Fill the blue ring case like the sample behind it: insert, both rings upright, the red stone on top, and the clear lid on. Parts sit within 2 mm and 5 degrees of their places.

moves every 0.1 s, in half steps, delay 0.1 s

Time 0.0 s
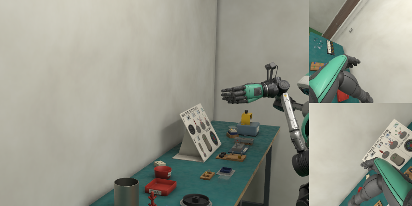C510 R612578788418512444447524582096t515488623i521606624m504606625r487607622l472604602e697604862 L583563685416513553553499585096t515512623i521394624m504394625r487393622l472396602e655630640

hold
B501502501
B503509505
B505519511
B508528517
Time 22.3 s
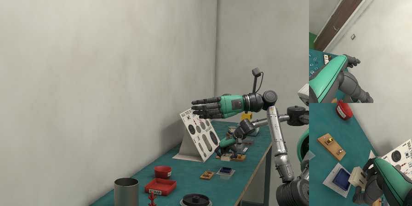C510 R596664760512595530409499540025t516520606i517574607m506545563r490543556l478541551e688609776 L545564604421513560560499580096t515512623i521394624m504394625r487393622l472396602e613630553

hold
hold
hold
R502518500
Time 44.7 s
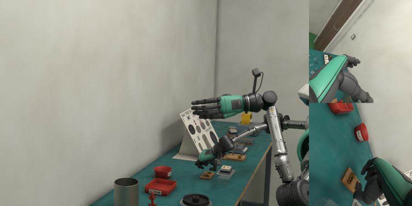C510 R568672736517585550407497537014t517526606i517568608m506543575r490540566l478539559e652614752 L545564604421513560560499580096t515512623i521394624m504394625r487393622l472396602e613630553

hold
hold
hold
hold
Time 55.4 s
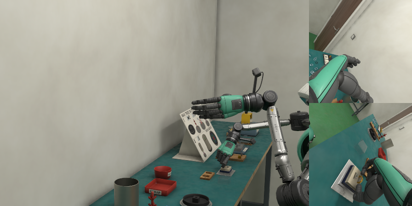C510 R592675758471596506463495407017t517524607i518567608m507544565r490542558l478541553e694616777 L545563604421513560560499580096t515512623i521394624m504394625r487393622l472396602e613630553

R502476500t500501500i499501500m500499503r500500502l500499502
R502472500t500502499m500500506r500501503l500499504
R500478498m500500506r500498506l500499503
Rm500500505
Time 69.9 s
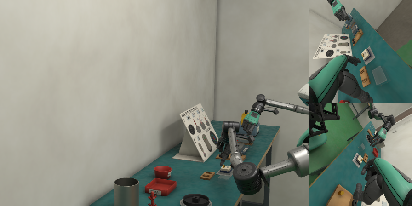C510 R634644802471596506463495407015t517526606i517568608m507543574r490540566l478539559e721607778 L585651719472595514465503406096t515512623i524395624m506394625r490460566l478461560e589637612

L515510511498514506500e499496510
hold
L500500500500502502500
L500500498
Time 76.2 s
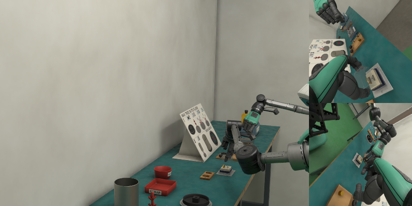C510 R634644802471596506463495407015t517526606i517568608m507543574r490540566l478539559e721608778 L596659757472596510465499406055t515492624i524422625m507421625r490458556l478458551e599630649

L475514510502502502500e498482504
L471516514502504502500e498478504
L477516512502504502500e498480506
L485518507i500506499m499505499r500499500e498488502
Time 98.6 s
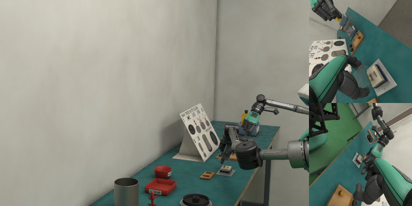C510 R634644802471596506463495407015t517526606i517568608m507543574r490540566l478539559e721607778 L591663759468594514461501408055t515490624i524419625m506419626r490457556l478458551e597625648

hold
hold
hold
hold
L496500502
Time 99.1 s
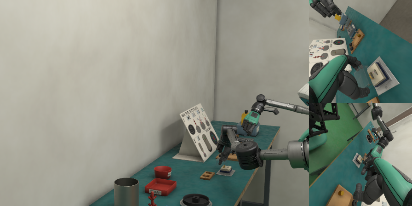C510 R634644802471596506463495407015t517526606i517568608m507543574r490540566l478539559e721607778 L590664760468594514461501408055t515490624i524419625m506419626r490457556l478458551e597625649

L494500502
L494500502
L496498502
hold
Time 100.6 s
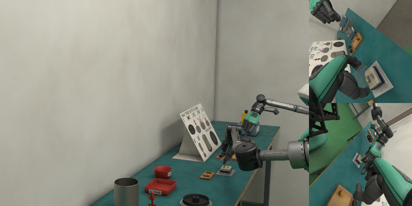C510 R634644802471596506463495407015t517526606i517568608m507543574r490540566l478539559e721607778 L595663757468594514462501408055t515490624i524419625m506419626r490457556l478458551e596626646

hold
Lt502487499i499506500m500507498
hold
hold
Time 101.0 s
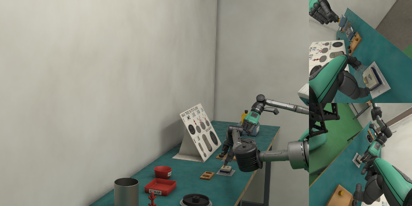C510 R634644802471596506463495407015t517526606i517568608m507543574r490540566l478539559e721607778 L597664757468594514462501408055t516490624i524419625m506419625r490457556l478458551e596626646

L504498498
L506498496t499487499
L506500496
L504500496
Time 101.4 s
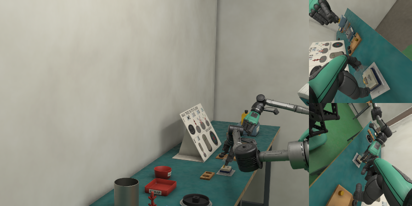C510 R634644802471596506463495407015t517526606i517568608m507543574r490540566l478539559e721607778 L597664757468594514461501408055t516490624i524419626m506419625r490457556l478458551e596627645

hold
hold
hold
hold
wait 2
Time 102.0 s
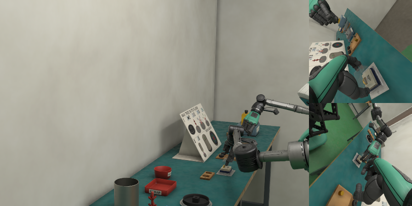C510 R634644802471596506463495407015t517526606i517568608m507543574r490540566l478539559e721607778 L598664757468594514461501408055t515490624i524419626m506419625r490457556l478458551e596627645

L498498502
Le498492500
L502498500
hold
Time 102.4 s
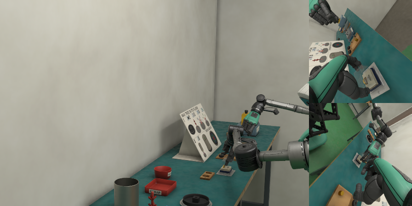C510 R634644802471596506463495407015t517526606i517568608m507543574r490540566l478539559e721607778 L597664757468594514462501408055t515490624i524419626m506419625r490457556l478458551e596626646

L504500498
L502500498
hold
hold
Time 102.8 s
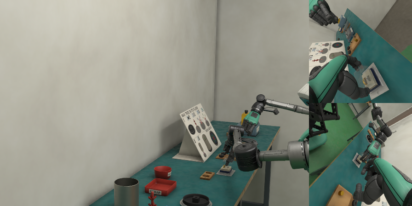C510 R634644802471596506463495407015t517526606i517568608m507543574r490540566l478539559e721607778 L598664757468594514461501408055t515490624i524419626m506419625r490457556l478458551e595626645

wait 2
L498498500
L496498502
hold
L502500498
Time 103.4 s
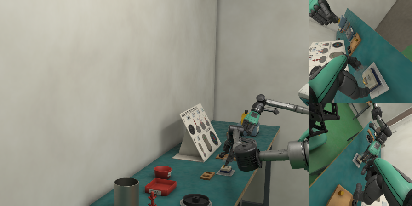C510 R634644802471596506463495407015t517526606i517568608m507543574r490540566l478539559e721607778 L597664757468594514462501408055t515490624i524419626m506419625r490457556l478458551e595626645

hold
L504500498
hold
hold
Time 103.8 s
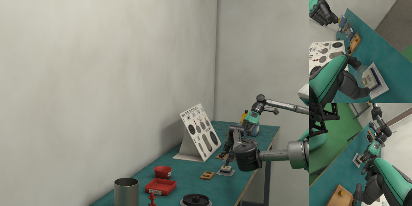C510 R634644802471596506463495407015t517526606i517568608m507543574r490540566l478539559e721607778 L598664757468594514461501408055t515490624i524419626m506419625r490457556l478458551e595626645

hold
L500498498
hold
hold
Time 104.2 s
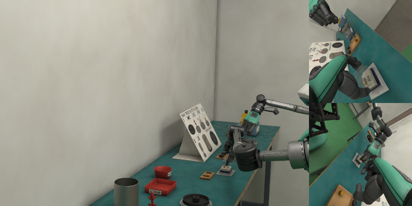C510 R634644802471596506463495407015t517526606i517568608m507543574r490540566l478539559e721607778 L598664756468594514461501408055t515490624i524419626m506419625r490457556l478458551e595626645

hold
L496500502
L492500503
L490500505
L488502505
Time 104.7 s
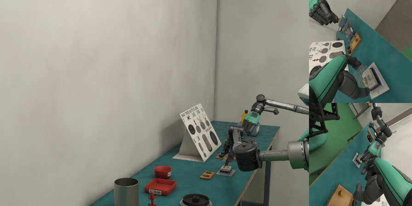C510 R634644802471596506463495407015t517526606i517568608m507543574r490540566l478539559e721607778 L597664757468594514462501408055t515490624i524419626m506419625r490457556l478458551e595626645

L492502503
L496500502
hold
hold
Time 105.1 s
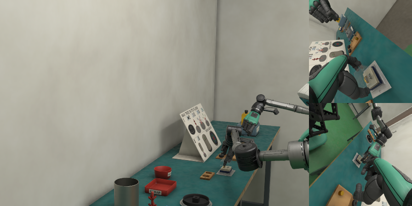C510 R634644802471596506463495407015t517526606i517568608m507543574r490540566l478539559e721607778 L595665758468594514462501408055t515490624i524419626m506419625r490457556l478458551e596626646

Lt499488499m500506499
hold
hold
L500504500498500496500
L500508500498500494500
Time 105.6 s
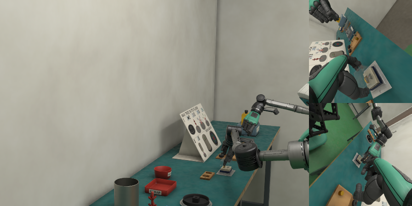C510 R634644802471596506463495407015t517526606i517568608m507543574r490540566l478539559e721607778 L595665758468594514461501408055t514490624i524419626m506419625r490457556l478458551e596626646

L500508500498500496500
L500506500
hold
hold
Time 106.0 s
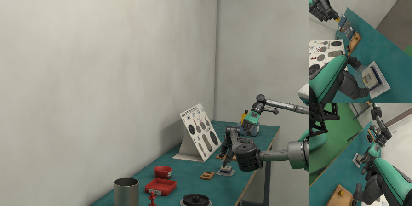C510 R634644802471596506463495407015t517526606i517568608m507543574r490540566l478539559e721607778 L595666758471595513461501408055t514490624i524419626m506419625r490457556l478458551e597626647

hold
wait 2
L500510498t501494500i500503500m500503500
L500520498t500501500i500501500m500501500
L500518498i500499500m500499500
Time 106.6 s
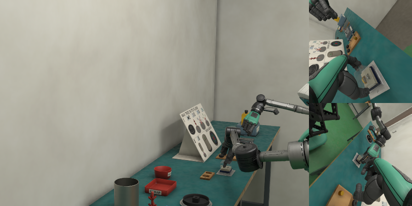C510 R634644802471596506463495407015t517526606i517568608m507543574r490540566l478539559e721607778 L596668758471595513461501408056t515490624i524419626m506419625r490457556l478458551e597627647

Lt500501500i500498500m500498500
Lt500501500i500497500m500497500
Lt500502500i500497500m500497500
Lt500507500i500492500m500492500r500501504l500501503
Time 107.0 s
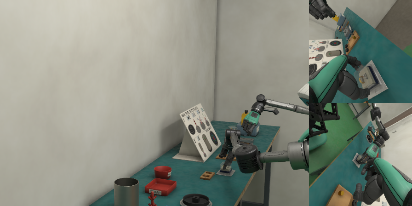C510 R634644802471596506463495407015t517526606i517568608m507543574r490540566l478539559e721607778 L595669758471595513461501408061t514492624i524416626m506416625r490457556l478458551e597628646

Lt500506500
L500498500r500502507l501502506
L500488500l500501503
L500474500t501500500r500499503l500500503
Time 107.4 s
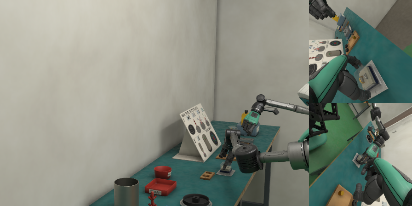C510 R634644802471596506463495407015t517526606i517568608m507543574r490540566l478539559e721607778 L595669758471595513461500408074t514498624i524409626m506409625r490459562l479460556e597628646

L500460500r500500502l500500502
L500452500r500500502
L500452500r500501502
L500460500l500500501
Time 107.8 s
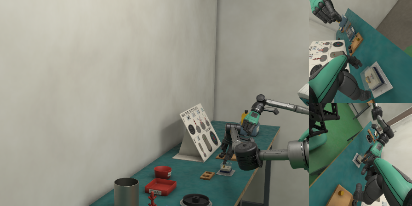C510 R634644802471596506463495407015t517526606i517568608m507543574r490540566l478539559e721607778 L595661758471595513461501408074t515498624i524409626m506409625r490459565l478460558e596625647

L500476500
hold
Ll501501501
hold
L500502498t500499500i500501500m500501500
L500514498t500495500m500502500l500500499
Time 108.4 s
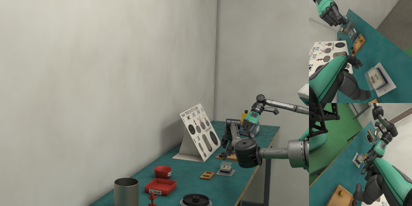C510 R634644802471596506463495407015t517526606i517568608m507543574r490540566l478539559e721607778 L595657758471595513461501408074t515498624i524409626m506409625r490460566l479461560e596623647

L500530498500500502500t500499500m500501500l500499500
L500540500l500499500e500512496
L502542500502502502500l500500501
L500540498l500501500
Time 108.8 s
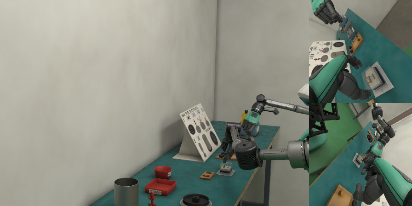C510 R634644802471596506463495407015t517526606i517568608m507543574r490540566l478539559e721608778 L595662758470595513461500408071t515496624i524410626m506410625r490460566l479460559e596625647

L500536498
L500522498500500502500
L502510500
hold
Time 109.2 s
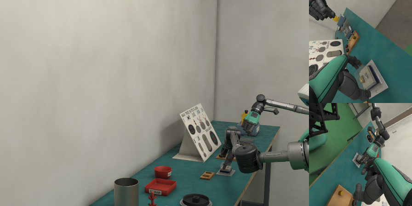C510 R634644802471596506463495407015t517526606i517568608m507543574r490540566l478539559e721608778 L595669757469594513461500408071t515497624i524410626m506410625r490460566l479461560e596628646

hold
Lt500498500i500501500m500502500
Lt500495500i500504500m500505500
Lm500505500
Lt500495500i500504500m500505500
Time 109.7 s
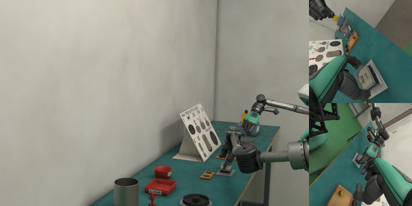C510 R634644802471596506463495407015t517526606i517568608m507543574r490540566l478539559e721608778 L595670758469594513461500408068t515495624i524411626m506412625r490460566l479461560e596628646

Lt500496500i500504500m500505500
Lt500496500i500504500m500505500
Lt500501500i500504500m500501500
Li500505500
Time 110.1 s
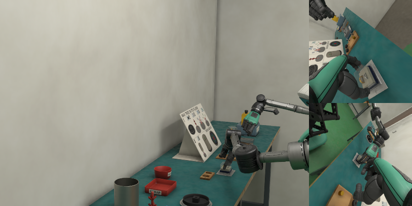C510 R634644802471596506463495407015t517526606i517568608m507543574r490540566l478539559e721608778 L595670758469594513461500408058t515491624i524417626m506418626r490460566l479461560e596628646

hold
Lt500496500i500501500m500502500
Lt500490499i500502499m500504499r500500498l500499498
Lt500486499i499504499m500506499r500500497l501500497
Ll501499497
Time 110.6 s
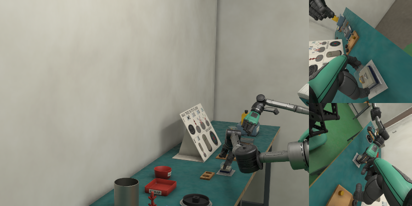C510 R634644802471596506463495407015t517526606i517568608m507543574r490540566l478539559e721608778 L595670758469594513461500408056t515490624i524418625m506418625r490460565l478461558e596628646

Li499507500m500508499r500500497l501499497
Lr500500497
Lt501488499r500500497l500500498
Lr500500497l500500498
hold
L500494498r500499497l500499498
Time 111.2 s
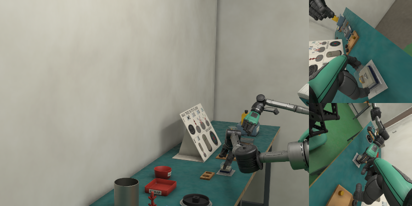C510 R634644802471596506463495407015t517526606i517568608m507543574r490540566l478539559e721608778 L595670758469594513461500408055t515490624i523419625m506419625r490460560l479460554e596628646

L500488498
L500486500
L500486500r499499499l500499499
L500480500
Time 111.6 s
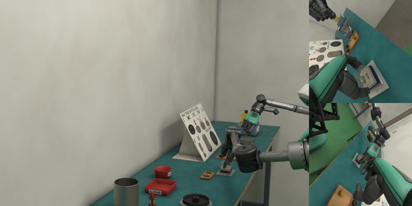C510 R634644802471596506463495407015t517526606i517568608m507543574r490540566l478539559e721608778 L595668757469594514461500408055t515490624i523419625m506419625r491459557l479459552e596627646

L500472498
L500464500
L500462500t500487499r500499499
L502474500
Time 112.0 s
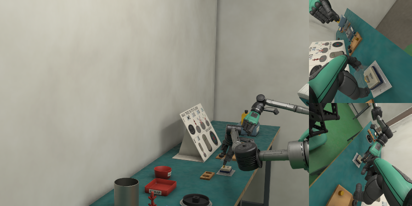C510 R634644802471596506463495407015t517526606i517568608m507543574r490540566l478539559e721608778 L595663757469594513461500408055t516490624i523419625m506419625r490458556l478458551e596625646

hold
hold
hold
hold
L504510498
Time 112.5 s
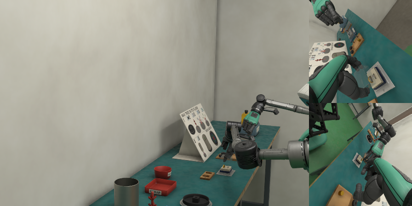C510 R634644802471596506463495407015t517526606i517568608m507543574r490540566l478539559e721608778 L595660758469594513461500408055t515490624i523419625m506419625r490457556l478458551e596624647

L508520497500498500500
L506524496
L504518498
L502510500
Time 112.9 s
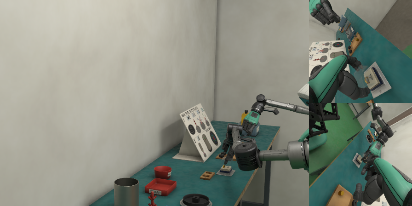C510 R634644802471596506463495407015t517526606i517568608m507543574r490540566l478539559e721608778 L596663757469594513461500408055t515490624i523419625m506419625r490457556l478458551e596625646

hold
L500500500
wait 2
L502498498
L504498498
